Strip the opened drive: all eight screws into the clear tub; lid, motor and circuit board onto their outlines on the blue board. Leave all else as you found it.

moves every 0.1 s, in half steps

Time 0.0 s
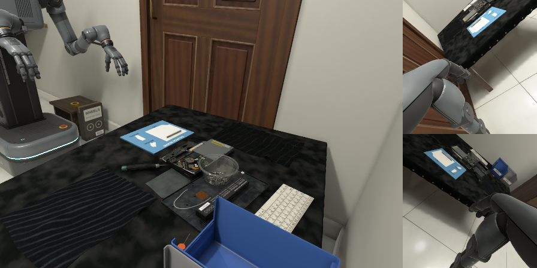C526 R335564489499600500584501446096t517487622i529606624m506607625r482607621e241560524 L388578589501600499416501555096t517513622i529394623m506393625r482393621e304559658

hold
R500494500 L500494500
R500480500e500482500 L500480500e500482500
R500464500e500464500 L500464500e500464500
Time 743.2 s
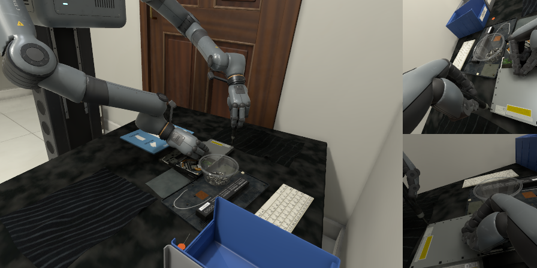C526 R514607435563563545558500419000t517538622i524550625m506544571r487540563e411531387 L540585448507600498476503597007t517466623i524443624m506441624r486457556e491510546

Re506496500 L503502500500418497500
L503502500500410497500
L501502496500398497500
L499502493503390497500
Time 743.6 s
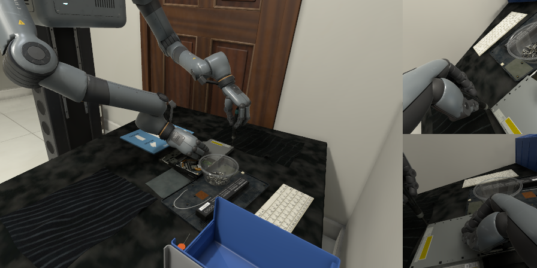C526 R514607435563563545558500419000t517538622i524550625m506544571r487540563e412531386 L541585448506600502419504558007t517466623i524443624m506441624r486457556e472531539

L499502493503388497500
L501500493503388497500
L500500494503388497500e482530376
L500500497501388499500e515510385
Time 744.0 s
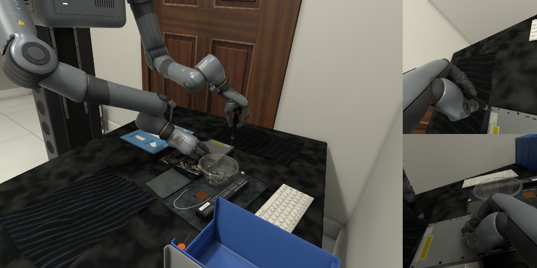C526 R514607435563563545558500419000t517538622i524550625m506544571r487540563e412531386 L541585447502600506402504478007t517466623i524443624m506441624r486457556e461543514

L501500499503388500500e543492399
L504496499503400500500
L506490500504426499500e528484423
R499506499 L503488500503474500500e515490473
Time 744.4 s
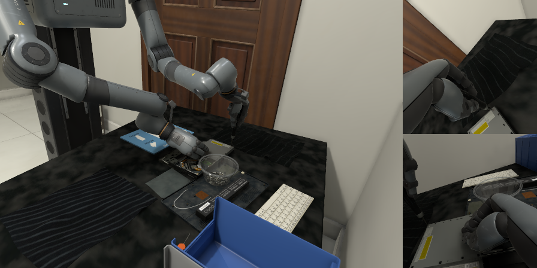C526 R514607435563563545558500419000t517538622i524550625m506544571r487540563e412531386 L542584447498600507434504425007t517466623i524443624m506441624r486457556e468541495

L503492500503546503500e500504545
R499504501 L500498503503596506500e485512592
L499500501501612507500
L500500497499614507500
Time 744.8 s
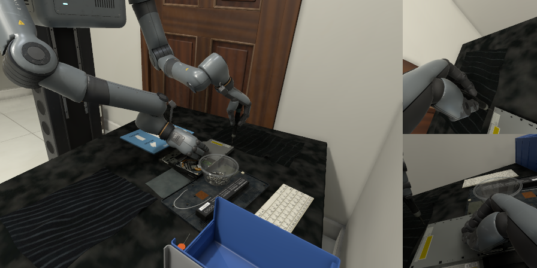C526 R514607435563563545558500419000t517538622i524550625m506544571r487540563e412531386 L542583448500600510402502482007t517466623i524443624m506441624r486457556e467542510

L501500496499616507500e515474616
R499504499 L500500497497614506500
L497500500494616506500e542442606
L499498504493610504500
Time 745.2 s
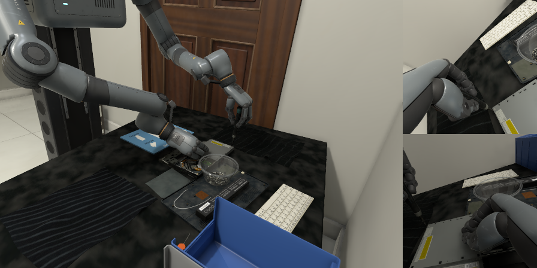C526 R514607435563563545558500419000t517538622i524550625m506544571r487540563e412531386 L542584448503600507422498562007t517466623i524443624m506441624r486457556e473533534

L503496506493600504500
L506498506494594506500
L503496500494592506500
L497496492493590504500
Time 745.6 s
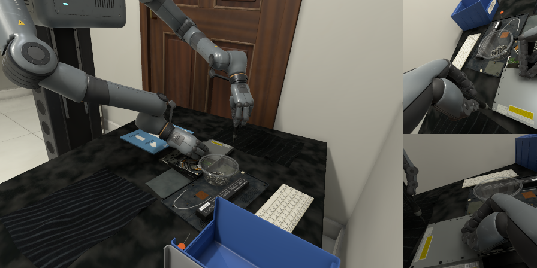C526 R514607435563563545558500419000t517538622i524550625m506544571r487540563e411531386 L542584448503600502481499598007t517466623i524443624m506441624r486457556e489515544

L497496492493592504500
L496498496494592506500
L497498500494598506500
L503500506493606504500
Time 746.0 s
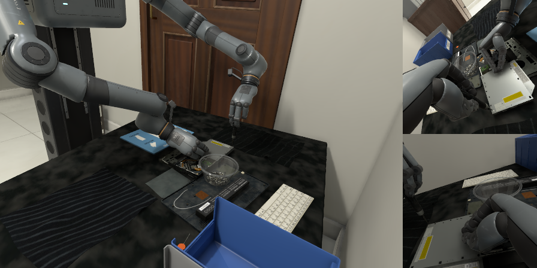C526 R514607435563563545558500419000t517538622i524550625m506544571r487540563e411531386 L541584448500600497550502587007t517466623i524443624m506441624r486457556e500509534

L506500506493612504500
L504500504493612504500
L501498501494614503500e534480379
L501498501494614500500
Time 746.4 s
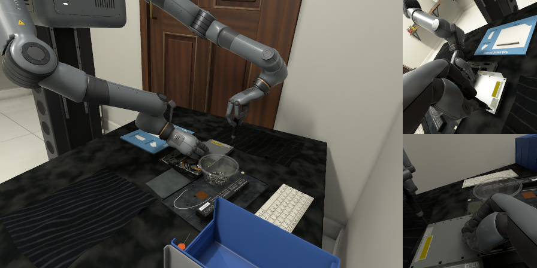C526 R514607435563563545558500419000t517538622i524550625m506544571r487540563e411531386 L542585449495600495598506520007t517466623i524443624m506441624r486457556e508508511

L501498501496594499500
L499502501497562497500
R501504501 L499506504499534496500
L500506503499514499500
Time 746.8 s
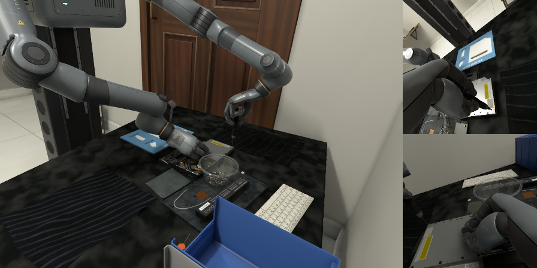C526 R515607435563563545558500419000t517538622i524550625m506544571r487540563e412531386 L542585450495600494598504479007t517466623i524443624m506441624r486457556e509506500

L500504500500504500500
hold
L500502500
R499506499 L499502499
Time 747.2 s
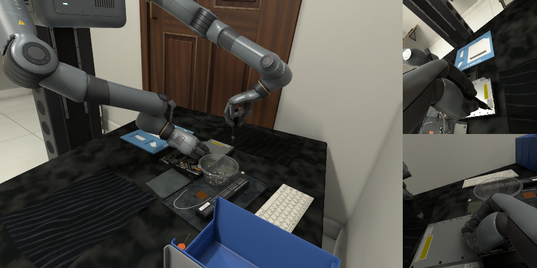C526 R515607435563563545558500419000t517538622i524550625m506544571r487540563e412531386 L542586450494600495598504478007t517466623i524443624m506441624r486457556e509506499

hold
Ri500502500
hold
hold
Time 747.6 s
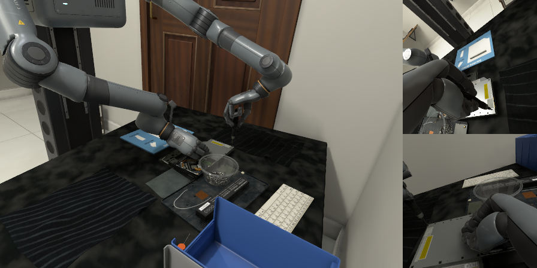C526 R515607435563563545558500419000t517538622i524550625m506544571r487540563e412531386 L542586450495600495598504479007t517466623i524443624m506441624r486457556e509506499

hold
hold
hold
hold
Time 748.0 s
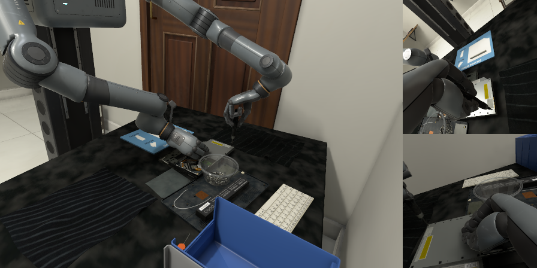C526 R515607435563563545558500419000t517538622i524550625m506544571r487540563e412531386 L542586450495600495598504479007t517466623i524443624m506441624r486457556e509506499

hold
hold
L501498499
L501496499
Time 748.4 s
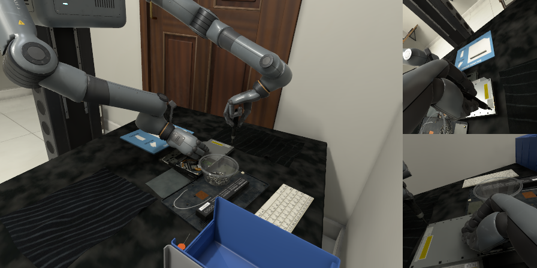C526 R515607435563563545558500419000t517538622i524550625m506544571r487540563e412531386 L542585450495600495598504479007t517466623i524443624m506441624r486457556e509506499

L501498499
L501502499
L501504499
hold
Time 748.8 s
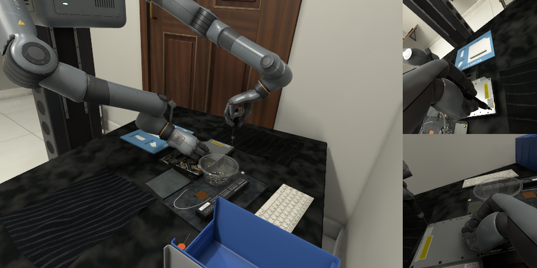C526 R515607435563563545558500419000t517538622i524550625m506544571r487540563e412531386 L542586450494600495598504479007t517466623i524443624m506441624r486457556e509506499

L500500500
hold
hold
hold
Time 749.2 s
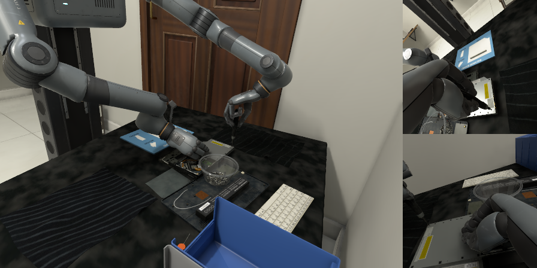C526 R515607435563563545558500419000t517538622i524550625m506544571r487540563e412531386 L542586450494600495598504479007t517466623i524443624m506441624r486457556e509506499

hold
L501498501
L501496501
Ri500503500 L500500500
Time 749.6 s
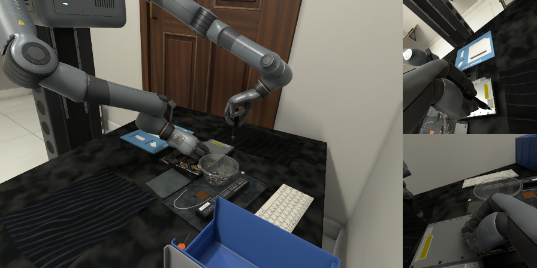C526 R515607435563563545558500419000t517538622i524550625m506544571r487540563e412531386 L542585450495600495598504479007t517466623i524443624m506441624r486457556e509506499

L500504500
hold
hold
hold
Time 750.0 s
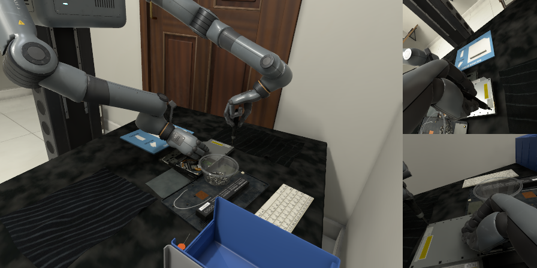C526 R515607435563563545558500419000t517538622i524550625m506544571r487540563e412531386 L542586450494600495598504479007t517466623i524443624m506441624r486457556e509506499

hold
hold
hold
hold
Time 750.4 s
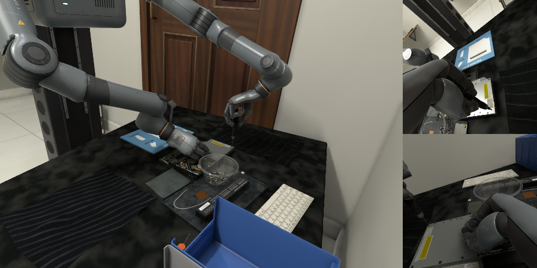C526 R515607435563563545558500419000t517538622i524550625m506544571r487540563e412531386 L542586450494600495598504479007t517466623i524443624m506441624r486457556e509506499

hold
hold
L500502500500480500500
L499502499501458499500
